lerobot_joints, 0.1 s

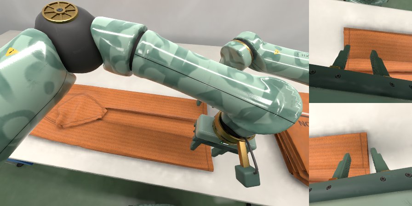R joints 97 48 -86 110 -125 103 33, 499 -196 851, 0 9 -100, -7 -99 -9, 48. L joints 115 -18 -98 95 131 -100 126, 320 -137 877, 2 9 -100, 27 96 9, 48. Torso joints 211. Base. Head 0 52. Camera 199 0 1237, 62 0 -79, 0 -100 0
{"right_j1.pos": 96.5, "right_j2.pos": 48.3, "right_j3.pos": -85.8, "right_j4.pos": 110.1, "right_j5.pos": -125.3, "right_j6.pos": 103.2, "right_j7.pos": 33.4, "right_grip.pos": 43, "left_j1.pos": 115.3, "left_j2.pos": -17.9, "left_j3.pos": -97.9, "left_j4.pos": 95.0, "left_j5.pos": 131.4, "left_j6.pos": -99.9, "left_j7.pos": 125.8, "left_grip.pos": 44, "t1.pos": 211.0, "forward.pos": 0.0, "left.pos": 0.0, "turn_left.pos": 0.0, "pan.pos": 0.0, "tilt.pos": 52.0}

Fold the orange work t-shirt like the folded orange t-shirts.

{"right_j1.pos": 95.2, "right_j2.pos": 48.4, "right_j3.pos": -84.8, "right_j4.pos": 110.6, "right_j5.pos": -126.2, "right_j6.pos": 102.8, "right_j7.pos": 38.9, "right_grip.pos": 43, "left_j1.pos": 112.0, "left_j2.pos": -21.7, "left_j3.pos": -99.7, "left_j4.pos": 90.0, "left_j5.pos": 128.7, "left_j6.pos": -99.5, "left_j7.pos": 127.8, "left_grip.pos": 44, "t1.pos": 211.2, "forward.pos": 0.0, "left.pos": 0.0, "turn_left.pos": 0.0, "pan.pos": -0.2, "tilt.pos": 52.0}
